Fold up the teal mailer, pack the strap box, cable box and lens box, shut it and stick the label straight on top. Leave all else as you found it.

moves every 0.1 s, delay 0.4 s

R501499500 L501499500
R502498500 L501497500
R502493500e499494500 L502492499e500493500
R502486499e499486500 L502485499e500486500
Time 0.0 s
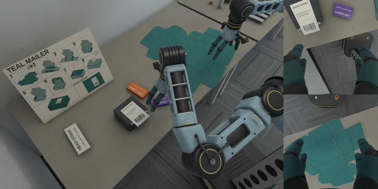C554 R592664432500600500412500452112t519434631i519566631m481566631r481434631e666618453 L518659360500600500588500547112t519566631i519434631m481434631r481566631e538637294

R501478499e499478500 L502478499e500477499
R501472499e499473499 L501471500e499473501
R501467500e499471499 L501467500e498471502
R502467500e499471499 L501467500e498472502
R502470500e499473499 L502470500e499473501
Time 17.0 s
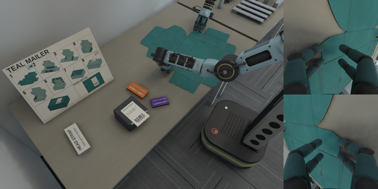C554 R588709532467580450544560567034t519474631i519524631m481524631r481475631e666626530 L536709453533580550544440567033t519525631i519476630m481476630r481525631e581646387

R499493496i500500501m500500501 L504494503
R499488496499500501500i500498501m500498501 L504490503m500501501
R499484495m500497500 L504485503i500502500
R498480494i500495500m500495500 L505481504i500504499m500504499
R496477490i500493499m500493499 L507478506i500506499m500506499
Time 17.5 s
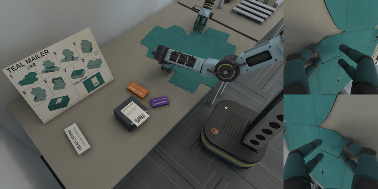C554 R587707531468580450544559567039t519474631i519529631m481529632r481475631e666625531 L537707454532580550544441567038t519525631i519471632m481471632r481525631e582646387

R494475487i500492499m500492499 L509476511i500507499m500508499
R489474481i500491498m500491498 L512475517i500509498m500509498
R486475475i500490498m500490498 L516475523i500510498m500510498
R481480468i500490498m500490498 L520480529i500511498m500511498
R478487464i500491499m500491499e486495497 L523487534m500510499
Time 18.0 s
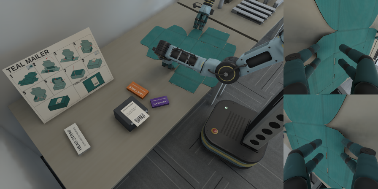C554 R586699529467581451544559567040t519474631i519531632m481531632r481475631e670621535 L538700456532581550544441568041t519525631i519469632m481468632r481525631e583647385

R477497462 L525498537i500505500m500506500
R478505464t500501499i500501501r500502499 L525506536m500499501
R480514467t500502500i500506502m500506502r500502500 L523514533t500498500i500493503m500493503r500498500
R482521470t500504500i500506503m500506503r500504500 L520521528t500496500i500492503m500493503r500496500
R486527477t500503499i500502501m500502501r500505499 L515527521500500500500t500496499i500497502m500498502r500495499
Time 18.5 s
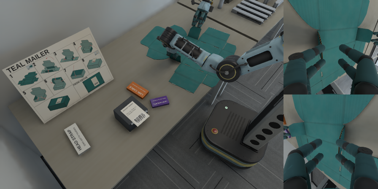C554 R579691518467580450544559567026t519474631i519516629m481516629r481475631e667617535 L545691467532580550544441567025t519525631i519485628m481484628r481525631e585648390

R491530483t500508498i500495500m500495500r500512497 L511531514t500492498i500504500m500504500r500489497
R494527487t500512496i500485494m500484494r500518493 L508527510t500489496i500515494m500515494r500483494
R497524491t500511497i500485494m500484494r500517494 L507524506t500489496i500515494m500515494r500483494
R499516494t500497502i500510503m500510503r500494503 L505516503t500504502i500490503m500490503r500505503
R500509497i500517506m500515505 Li500482507
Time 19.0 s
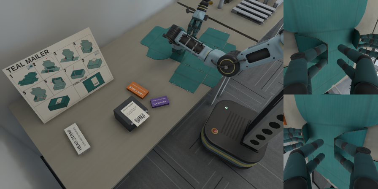C554 R571699506468580449544560567019t519479630i519515629m481515630r481481630e659623528 L553700479533580550544440567019t519520630i519485630m481485629r481520630e588648397

Rt500493503i500515505 Lt500507503i500485505
Rm500509502 Li500491502
Ri500504501m500503501 Li500494501
R501499499
Ri500501500
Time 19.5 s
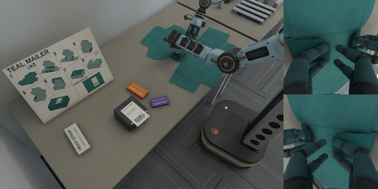C554 R570706504467580449544560567019t519481631i519517630m481517630r481483631e656627524 L554706481533580550544440567020t519519631i519483631m481483630r481518631e589648399

L501500499
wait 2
R505478506 L497480493e495499491
R511457512 L493460486
R520442517e529467534 L493445476i500499501
R528443515501499500500t500499500i500501500m500501500r500498500e534467532 L496446471499500500500t500501500r500501500
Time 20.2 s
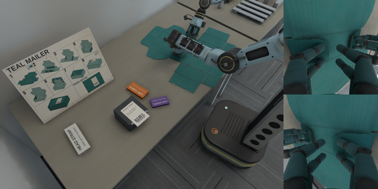C554 R570706504467580449544560567023t519481631i519520631m481519631r481481631e656627524 L554706481533580550544440567024t519519631i519480631m481480631r481519631e589648399

R528460505504495502500e529475523 L496460475496500503500i500502499
R525480493508489504500t500498500i500502500m500502500r500498500e520483514 L495476482491500507500t500502500i500501499m500498500r500502500
R520495484511485505500i500501500e511490507 L493492491486500510500
R518502481513483506500t500498500i500502500m500502500r500498500 L492500496484500512500t500502500i500499500m500498500r500502500
R517504479514482506500t500498500 L492505498483500513500
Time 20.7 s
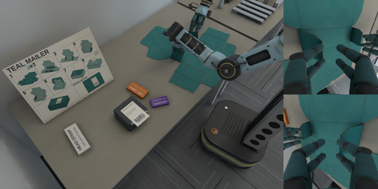C554 R578687510467581451542559569024t519480631i519521631m481520631r481480631e668615537 L551688472531581550544442568026t519520631i519478632m481480631r481520631e587650389

R518505478515482506500t500498500i500502500m500502500r500497500 L494506498483499514500t500502500i500498500m500498500r500502500
R518505478515482506500t500498500r500498500 L495505497482499514500
R518504479515483507500t500498500i500502500m500503500r500498500 L494505497482499515500t500502500i500498500m500498500r500502500
R518504479514483507500m500502500 L489507496482499515500
R518505478514483506500t500498500i500502500m500502500r500498500 L485510496484499514500
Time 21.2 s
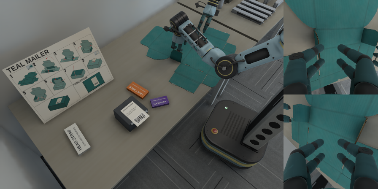C554 R586687502470587460519546587029t519477631i519523631m481523631r481477631e672611539 L548688470516594529552467579029t519522631i519478631m481478631r481522631e584646392

R517505478514483506500i500502500 L488507497489500510500
R517505478515483506500t500498500i500503500m500502500r500497500
R518505478515483507500i500502500e495497499 L499501498498500502500
R518505478515482507500t500498500i500502500m500503500r500498500
R518505478514482507500
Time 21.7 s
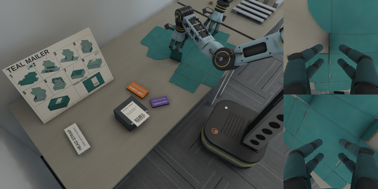C554 R593689494470591472491526596035t519474631i519525631m481525631r481475631e673609540 L542691468496600506555498584032t519524631i519476631m481476631r481524631e582643398

R518505479514483506500t500498500i500502500m500502500r500498500
R518505479514483506500t500498500i500502500
R518505479515483506500t500497500i500503500m500502500r500497500
R518506478515483507500t500498500i500502500
R518506478515483507500t500498500i500503500m500503500r500497500
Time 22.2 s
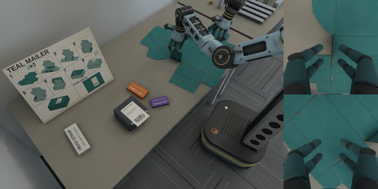C554 R601692485466593485465503593040t519472631i519528631m481528631r481472631e672609539 L542692468494600504555500584032t519524631i519476631m481476631r481524631e582642398

R518506478515483507500i500502500e487508493
R518506479515483507500t500498500i500502500m500503500r500498500
R518505479515483507500
R518505479514483506500t500498500i500502500m500502500r500498500
R518505479514483506500t500498500i500502500
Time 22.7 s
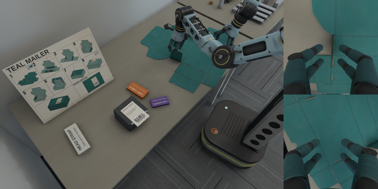C554 R608694476459591496443478579046t519469631i519531631m481531631r481469631e668613537 L542692468494600504555500584032t519524631i519476631m481476631r481524631e582642398

R518506479515483506500t500498500i500503500m500502500r500497500
R518506479515483507500t500498500e481513484
R518506479515483507500t500498500i500503500m500503500r500497500e482515483
R518506479515483507500i500502500e490521483
R518506479515483506500t500498500i500502500m500503500r500498500e501528484
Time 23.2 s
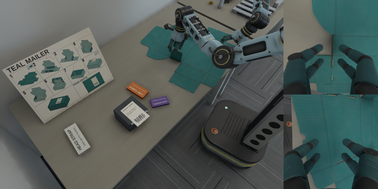C554 R615697468451587504429457555051t519466631i519533631m481533631r481467631e662619533 L542692468494600504555500584032t519524631i519476631m481476631r481524631e582642398

R519506480515483506500t500498500e509532485
R518506481514484506500e513531486
R513504486509489505500i500501500e510521491
Re506510496
R502500498501498501500
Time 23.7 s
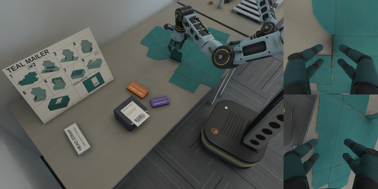C554 R622699459441580509423440524056t519464631i519536631m481537631r481464631e659629525 L542692468494600504555500584032t519524631i519476631m481476631r481524631e582642398

R501500500
hold
hold
hold
L500506500
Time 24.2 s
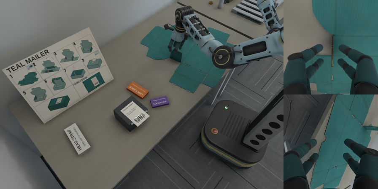C554 R625700456436577509424436511058t519463631i519537631m481537631r481464631e662634523 L542692468494600504555500584032t519524631i519476631m481476631r481524631e582642398

L500512500
L500517501
L500519501
L500519501
L500518500
L500512499
L500506499
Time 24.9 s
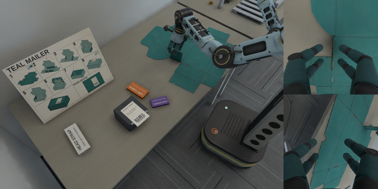C554 R625700456436577509424436511058t519463631i519537631m481537631r481464631e662634523 L542696468494600504555500584032t519524631i519476631m481476631r481524631e583643399

hold
Lt500495500i500505500m500505500r500494500
hold
Lt500495500i500505500m500505500r500494500
Lt500495500i500505500m500505500r500494500
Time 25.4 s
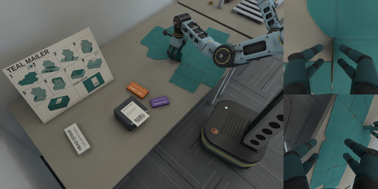C554 R625700456436577509424436511058t519463631i519537631m481537631r481464631e662634523 L541702468494600504555500584032t519524631i519476631m481476631r481524631e584643400

Lt500495500i500505500m500505500r500494500
Lt500495500i500505500m500505500r500494500
Lt500495500i500505500m500505500r500494500
Lt500495500i500505500m500505500r500494500
Lt500495500i500505500m500505500r500494500
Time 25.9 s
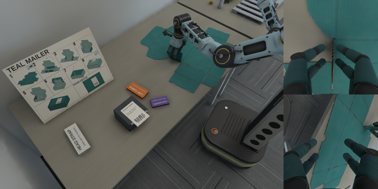C554 R625700456436577509424436511058t519463631i519537631m481537631r481464631e662634523 L541702468494600504555500584019t519517631i519482631m481482631r481517631e584643400

Lt500495500i500505500m500505500r500494500
Lt500495500i500505500m500505500r500495500
Lt500495500i500501499m500505500r500499499
Lt500496498i500509496m500508497r500491496
L501500500t500488493i500522488m500521488r500477487
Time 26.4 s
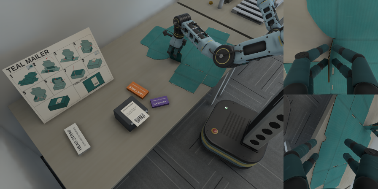C554 R625700456436577509424436511058t519463631i519537631m481537631r481464631e662634523 L541702468494600504555500584004t519510631i519489631m481489631r481508632e584643400

Lt500480486i500533477m500532477r500466476
Lt500479486i500534476m500533476r500465474
hold
hold
Lt500480488
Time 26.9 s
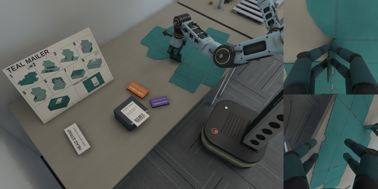C554 R625700456436577509424436511058t519463631i519537631m481537631r481464631e662634523 L541702468494600504555500584000t519505630i519492631m481493631r481506631e584643400

hold
L501498499
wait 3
R500502500 L501497500499500499500
R499505500e507505500 L501494500498500497500
R499507501e510506501 L501492500498500496500
R499507501e511507501 L500492500498500496500
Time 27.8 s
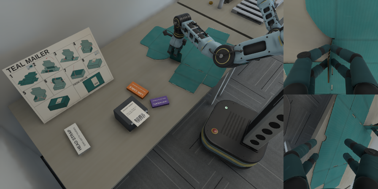C554 R625700456436577509424436511058t519463631i519537631m481537631r481464631e662634523 L541702468494600504555500584000t519505629i519493630m481493631r481505631e584643400

R499506501e508504501 L500492500498500496500
R499507501 L500492499497500496500
R499507502 L500491499497500495500
R498507502 L501492499497500495500
R495504504 L501494500
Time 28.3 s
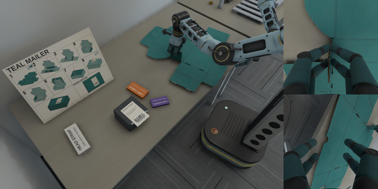C554 R625703456437577509424436511058t519463631i519537631m481537631r481464631e665636523 L541699468499600501555500584000t519505629i519493630m481493631r481506631e582641403

R491502506 Lt500481488m500533475
R489500507 L501498499
R488499508
R488499508
R488499507e495492504 L501500499
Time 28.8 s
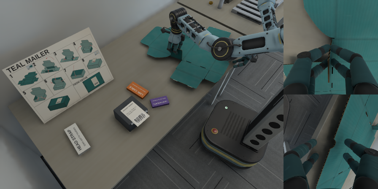C554 R623706458436577509424436511058t519463631i519537631m481537631r481464631e666636524 L541697469504600498554500584000t519505629i519493630m481493631r481506631e581638406

R492500505 L501504499501501502500
L501508499503501505500
L502511498504500507500
L503511497506500509500
L506506496508500512500e507519471
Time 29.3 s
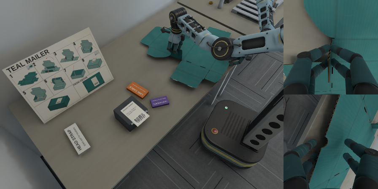C554 R617706461436577509424436511058t519463631i519537631m481537631r481463631e665633525 L541697468503600498554500584000t519505629i519493630m481493631r481506631e581638405

L508500494510500515500
Rr500500499 L511496493512500518500
L512494492512500519500
L513494492512501519500
R500499500 L513494492512501519500
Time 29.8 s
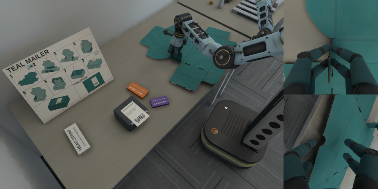C554 R617706462436577509424436511058t519463631i519537631m481537631r481463631e665633525 L542700468488599507554500584000t519505629i519493630m481493630r481506631e584646396

L513495491513501519500
Rr500502500 L514496491513501520500
Rr500503500 L514497491513501520500e518507464
L514498491512501520500e518505467
Rr500504501 L514500491512501520500e519505469
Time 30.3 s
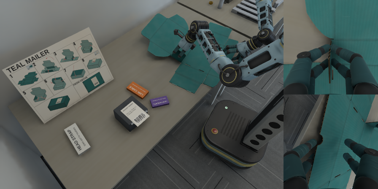C554 R617706461436577509424436511058t519463631i519537631m481537631r481461631e665633525 L546698465462589524554500584000t519505629i519492630m481494630r481506631e591653379

L514501491513501520500e522505472
Rr500504500 L515501491513501520500e529507475
Rr500504500 L513501492511501518500e533508481
L506501497504500508500
Rr500504500 L497500502497500497500
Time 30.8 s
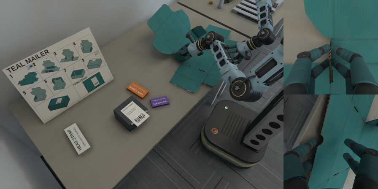C554 R617706461436577509424436511058t519463631i519537631m481537631r481462631e665633525 L552697461440570539554499584000t519505629i519493630m481494630r481506631e599656365

L491499506491500488500
L489499507490500485500
L489499507489501484500
L490500507490501485500
Rr500502500 L491500506491500486500e481494524
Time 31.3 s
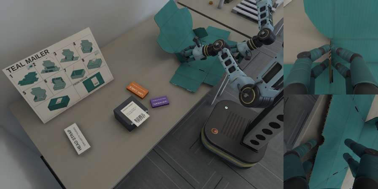C554 R617706461436577509424436511058t519463631i519537631m481537631r481464631e665633525 L553696461436564542554500584000t519505629i519493630m481494630r481506631e604658363

Rr500501500 L491501506492500487500
L492501505492500487500
L492502505492500487500
Rr500500499 L492502505492500488500
L492501505493500489500
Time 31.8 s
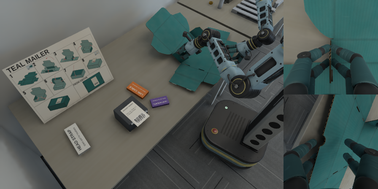C554 R617706462436577509424436511058t519463631i519537631m481537631r481465631e665633525 L548697464453583531555500584000t519506629i519493630m481494630r481506631e596656373

Rr500499500 L495500504495500492500
Lt500481489i500532477m500532476r500465473
Rr500499500 L500499500
hold
hold
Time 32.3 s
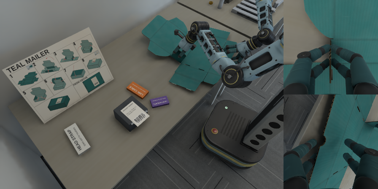C554 R617706462436577509424436511058t519463631i519537631m481537631r481464631e665633525 L545699466469593520555500584000t519506629i519493630m481494630r481506631e591653384

Lt500490495i500518491m500518490r500480489
Lt500501500i500501500m500499500r500499500
Lt500502500i500498500m500498500r500502500
L501498499t500503500i500497500m500497500r500503500
Li500498499
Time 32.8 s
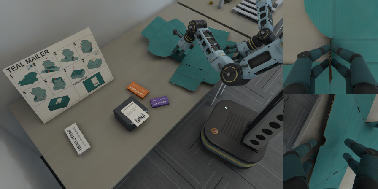C554 R617706461436577509424436511058t519463631i519537631m481537631r481463631e665633525 L545699466470593520555500584000t519506630i519493630m481493630r481506631e591653384

hold
Lr500502500
Lt500501500i500499500m500499500r500503499
Lt500504501i500496501m500496501r500505500
Lt500505501
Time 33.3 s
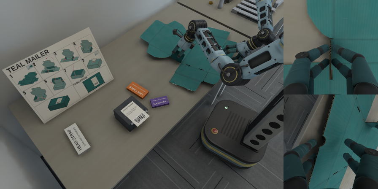C554 R617706461436577509424436511058t519463631i519537631m481537631r481463631e665633525 L545698466470593520555500584004t519509630i519489630m481490630r481510631e591653384

Lm500496501
hold
L500499499t500503500i500497500m500496500r500503500
Li500497500
hold
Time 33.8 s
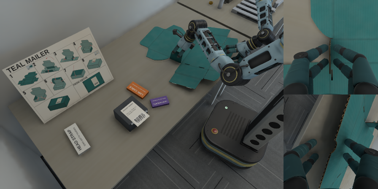C554 R617706462436577509424436511058t519463631i519537631m481537631r481463631e665633525 L545698466470593520555500584012t519514631i519486631m481486631r481514631e591653384

hold
Lt500503500i500497500m500497500r500503500
hold
Lm500498500
hold
Lt500503500i500497500m500498500r500503500
L501498499
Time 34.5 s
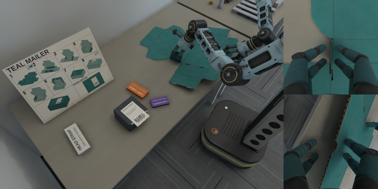C554 R617706462436577509424436511058t519463631i519537631m481537631r481463631e665633525 L545698466470593520555500584020t519518631i519482631m481482631r481518631e591653384

Lt500502500m500498500
hold
Lt500502500i500497500m500497500r500503500
hold
hold
hold
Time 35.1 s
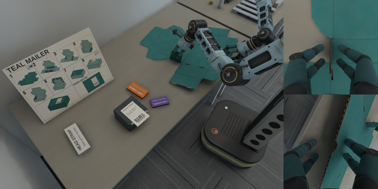C554 R617706462436577509424436511058t519463631i519537631m481537631r481463631e665633525 L545698465470593520555500584029t519523631i519478631m481478631r481522631e591653384

Lt500503500i500497500m500497500r500502500
L500499499i500498500
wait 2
L502491499
L503478498
L508464496i500499500r500501500
L514454493e493496496
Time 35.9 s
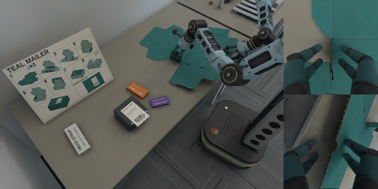C554 R617706462436577509424436511058t519463631i519537631m481537631r481463631e665633525 L545698465470593520555500584037t519527631i519474631m481473631r481526631e591653384

L519460493499500499500t500503500i500496500m500497500r500504500
L521480498498500498500
L521499503498500497500t500505500i500495500m500494500r500506500
L521510506498500497500i500496500
L521513507498500496500t500506500i500494500m500494500r500506500
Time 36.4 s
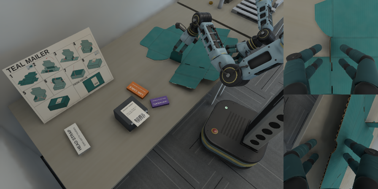C554 R617706461436577509424436511058t519463631i519537631m481537631r481463631e665633525 L549684464470593520555500584039t519527631i519473631m481473631r481527631e589652382

L522513506498500496500
L522513505498500497500t500506500i500494500m500494500r500506500
L522513504498500497500
L522515502498500497500t500505500i500494500m500494500r500506500
L522517501498500497500t500504500
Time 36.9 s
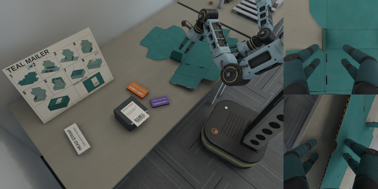C554 R617706462436577509424436511058t519463631i519537631m481537631r481463631e665633525 L558686466474595517555500584053t519535631i519466631m481466631r481534631e592653385

L520518500498500497500t500506500i500494500m500494500r500506500
L518519500498500497500t500504500
L514520499498500496500t500505500i500494500m500494500r500506500
L511520500498500496500t500504500
L508520500498500497500t500504500i500495500m500495500r500504500
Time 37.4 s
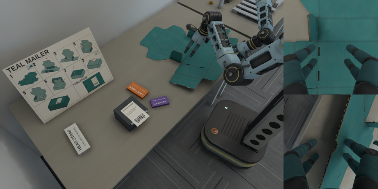C554 R617706462436577509424436511058t519463631i519537631m481537631r481463631e665633525 L567693467478597514555500584067t519542631i519459631m481459631r481541632e596655386

L505520500498500498500
L503520500e500500501
L502520500
L501520500
L501520499
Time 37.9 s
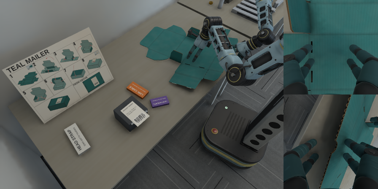C554 R617706462436577509424436511058t519463631i519537631m481537631r481463631e665633525 L571702467483598511554500584080t519548631i519452631m481452631r481547632e599657387

L501515499
L501511499r500501500
hold
hold
Rr500503501 L500507498500500500500m500501500r500502500
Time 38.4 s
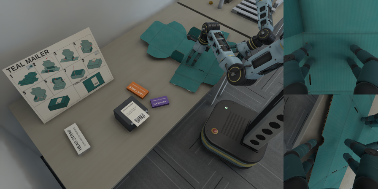C554 R617706461436577509424436511058t519463631i519537631m481537631r481461631e665633525 L572710467484598511554500584081t519548631i519451631m481451631r481548631e600657387

hold
Rr500504501
R500498500r500504500 L501507498r500502500
R501493499501498500500 Lm500501501
R501486499501497500500r500505499
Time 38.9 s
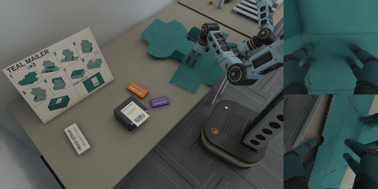C554 R617706461436577509424436511058t519463631i519537631m481537631r481461631e665633525 L572710467484598511555500584081t519548631i519451631m481451630r481548631e599657388

R498477501 Lr500502501
R493471504500498500500r500506499
R486470508500499502500r500507499e498481511 Lr500503501
R481472512501499504500t500501500i500498500m500498500r500504500e498480511 Lm500501501
R476476516501500507500i500500501m500500499r500506500e500482510
R473481518502500509500i500499500m500499500r500503500e502485509
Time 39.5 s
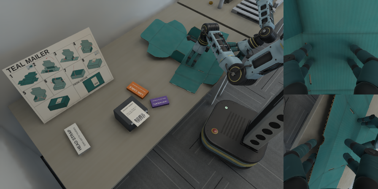C554 R617701462436576508424435509058t519463631i519537631m481537631r481460631e665630528 L572710467484598510554500584081t519548631i519451631m481451631r481548631e599657388

R470489521502500512500t500504499i500493499m500494499r500509499e504490507 Lm500501502
R469498522502500513500t500509498i500485497m500486498r500517498e504495505
R472508521502500513500t500511498i500483497m500483497r500521498
R476514518502500511500t500503500i500495500m500494500r500511500
R482517513502500509500t500497502i500507502m500506502r500506501
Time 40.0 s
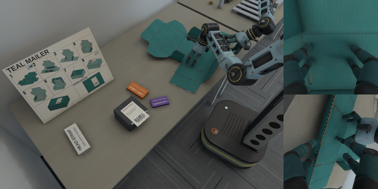C554 R608690467430571508430429508056t519464631i519536631m481536631r481457631e665623532 L572710467484598511554500584081t519548631i519451631m481451631r481548631e599657388

R487518509501499506500t500497502i500508502m500508502r500503501 Lr500504500
R491517506501499504500 Lm500501500
R493515505m500502500
R494512504
Rr500496502
